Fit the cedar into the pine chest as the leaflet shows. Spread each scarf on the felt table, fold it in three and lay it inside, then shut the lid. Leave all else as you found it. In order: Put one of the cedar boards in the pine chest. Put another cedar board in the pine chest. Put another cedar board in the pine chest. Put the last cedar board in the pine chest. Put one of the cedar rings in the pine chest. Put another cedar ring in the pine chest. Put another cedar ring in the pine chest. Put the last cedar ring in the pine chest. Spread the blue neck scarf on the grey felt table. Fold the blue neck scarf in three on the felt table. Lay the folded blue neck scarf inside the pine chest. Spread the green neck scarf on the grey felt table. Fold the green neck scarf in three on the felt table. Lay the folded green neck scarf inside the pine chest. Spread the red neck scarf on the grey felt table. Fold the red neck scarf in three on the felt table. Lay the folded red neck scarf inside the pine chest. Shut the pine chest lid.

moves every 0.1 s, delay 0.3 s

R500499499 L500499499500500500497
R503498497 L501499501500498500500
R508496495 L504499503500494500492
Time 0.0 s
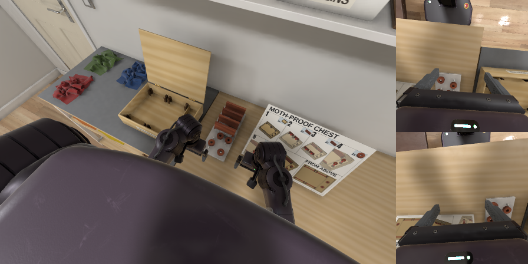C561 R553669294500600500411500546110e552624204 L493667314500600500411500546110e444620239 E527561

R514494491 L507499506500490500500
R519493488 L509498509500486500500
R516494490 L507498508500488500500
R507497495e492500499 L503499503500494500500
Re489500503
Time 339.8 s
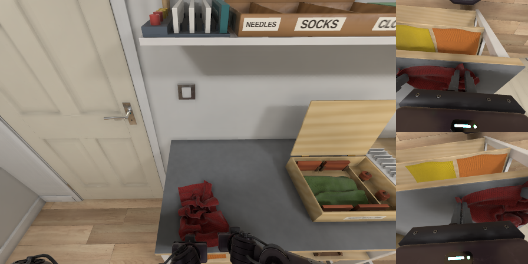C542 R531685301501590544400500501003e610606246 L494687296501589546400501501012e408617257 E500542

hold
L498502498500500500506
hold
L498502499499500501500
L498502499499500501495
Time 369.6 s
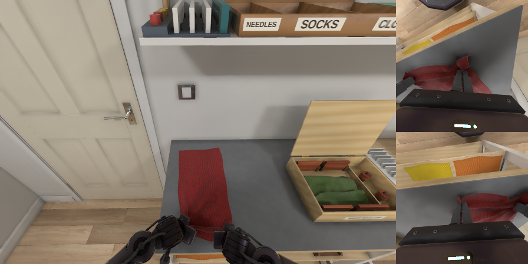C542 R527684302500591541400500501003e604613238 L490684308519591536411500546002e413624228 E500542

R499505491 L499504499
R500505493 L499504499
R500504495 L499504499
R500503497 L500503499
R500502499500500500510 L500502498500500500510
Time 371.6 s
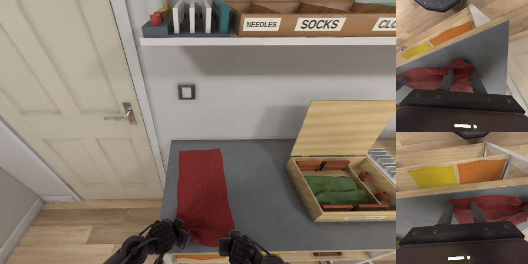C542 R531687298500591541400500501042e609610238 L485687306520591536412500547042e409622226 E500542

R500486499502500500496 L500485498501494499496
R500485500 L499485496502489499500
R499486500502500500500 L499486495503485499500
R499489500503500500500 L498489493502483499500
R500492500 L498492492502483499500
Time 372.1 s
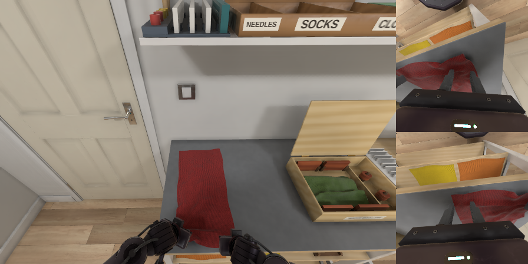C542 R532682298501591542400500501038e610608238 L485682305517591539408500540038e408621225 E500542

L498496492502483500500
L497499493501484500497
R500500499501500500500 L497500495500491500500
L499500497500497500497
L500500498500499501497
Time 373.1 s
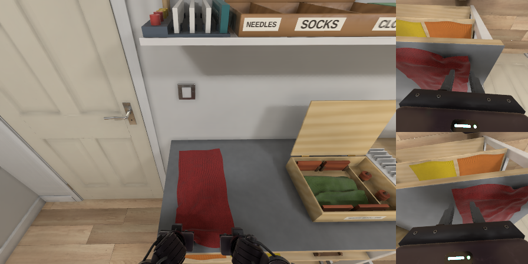C542 R532678298500589545400500501038e612605241 L483678301502589546400499504035e402617243 E500542

hold
R498507499499500500500 L504506498499498500500
R497513499498500500500 L507512497498497500500
R497515499 L507514497
R497513499 L506513497500499500500
R498510499 L503510498
R499507499 L501507499
R499505499 L500506498e500501497
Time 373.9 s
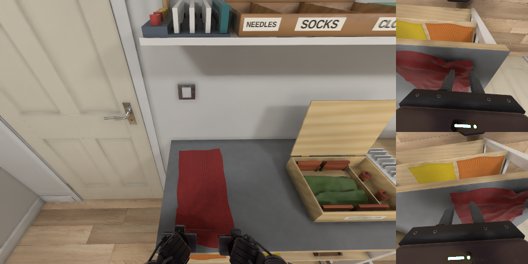C542 R531683298500590544400500501038e610608240 L486682300500590544400500502035e405619243 E500542

R499504498 L500504499e500501497
R500503499 L499503499e500500497
R500502499500500500497 L499502499e500500498
Le500501498
L499502499
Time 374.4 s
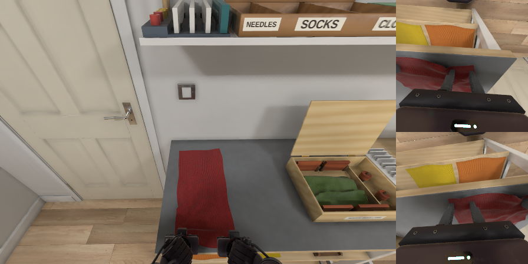C542 R530687298500590544400500501038e609609241 L487687300500590544400500501035e407620243 E500542

L499502497
R500502498 L498502495
R500502497 L497502493499500500500
R500502496 L496502491
R500502495 L495502490
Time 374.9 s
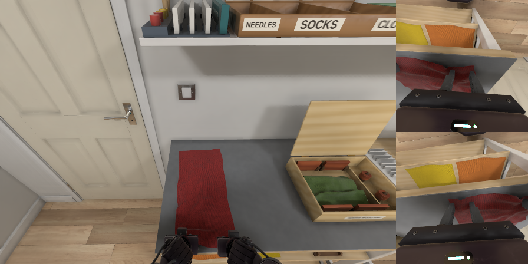C542 R530687299500590544400500501035e609609242 L486687300500590545400500501035e407620243 E500542

R499502495 L495502490
R499502495e501499503 L496502491
R500502495 L497502492
R500502496
hold
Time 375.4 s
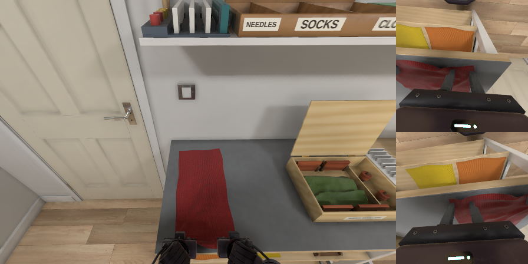C542 R530687298500590544400500501035e609609242 L485687297501590544400500501035e404619243 E500542

hold
R499502497499500500496 L499502497499500500496
R499502498499500500490 L500503498499500500490
R498502498500500500490 L500503498500500500490
R497502498500500500490 L501502498500500500490
R496502498 L502502498499500500496
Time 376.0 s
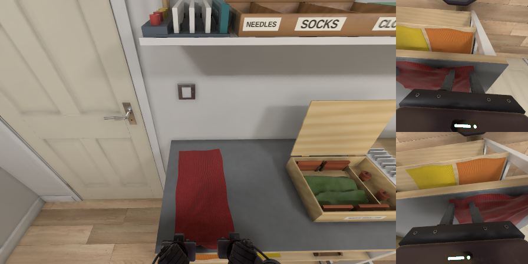C542 R530687297500590544400500501035e609608243 L485687296501590544400500501035e404618243 E500542

R497502499499500500490 L503503498499500500490
R496502499500500500490 L503502498500500500490
R497502499500500500494 L504502498500500500490
R497502499
R497502499500500500497 L502503498499500500493
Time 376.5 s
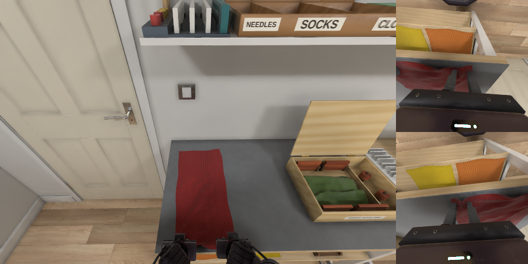C542 R529687298501590544400500501018e608609244 L485687296500590544400500501025e405619244 E500542

R497502499 L503503498
R497502499499500500497 L504502498
R497502499 L504502498500500500496
R498502499500500500504
L501503498500501500503
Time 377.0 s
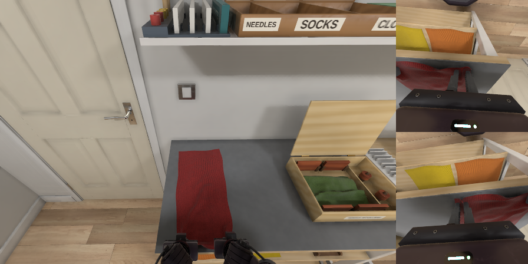C542 R528687298501590544400500502009e608610245 L487687296500590544400500501010e406619245 E500542

hold
hold
R499502499500499500495 L501503498499500500495
hold
hold
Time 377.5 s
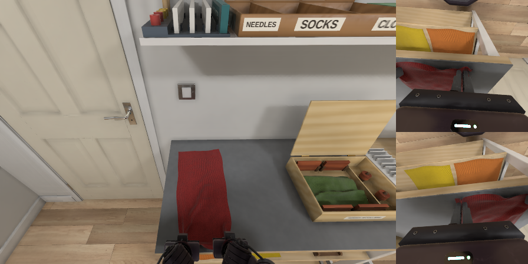C542 R527687298501590544400500502003e607610245 L487687296500590544400500501004e406619246 E500542

hold
hold
hold
hold
hold
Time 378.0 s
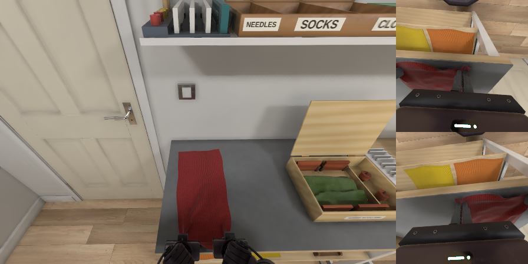C542 R527687298501590544400501501003e607610245 L488687296500590544400500501002e407620246 E500542

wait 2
R500499500 L500500500500499500500
R499496502500499500500 L500496502501498500500
R499491505501497500500 L500492505501497500500
R499487507501497500500 L499488507501497500500
R499485510502497500500 L499485510502498500500
R499484512503498500500 L499483513503498500500
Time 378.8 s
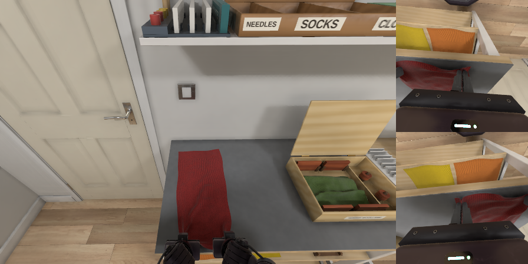C542 R526686298500590544400500499003e607610244 L488686297499590545400500499002e407619248 E500542

R499482517504499501500 L499482517504499500500
R499481520504500501500 L499481520504499500500
R499480521504500500500 L499480521504500500500
R498480520505500500500 L499480521505500500500
R498480520505500500500 L499480520505500500500
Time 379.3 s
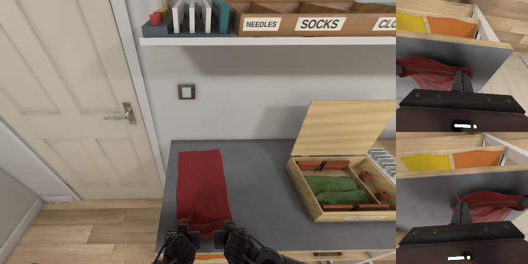C542 R526678305498588548400500496003e608609244 L487678303498588548400500496002e407618253 E500542

R500480521505500500500 L499480520504500500500
R500481520504500500500 L499480520504500500500
R499480520504500500500 L499480520505500501500
R498480520505500500500 L499480521505500501500
R499480521505500500500 L499481521504500500500
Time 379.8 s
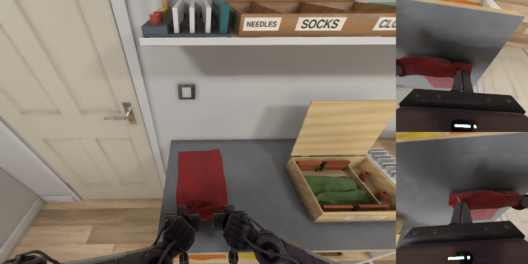C542 R526667316498583555400500496003e607610245 L487667315498584555400500496002e406616257 E500542

R499480521505500501500 L499481520504500500500
R499480520504500501500 L499480520505500500500
R499480520504500500500 L499479520505500500500
R499480520505500500500 L499480520505500500500
R499480521505500500500 L499480520505499500500
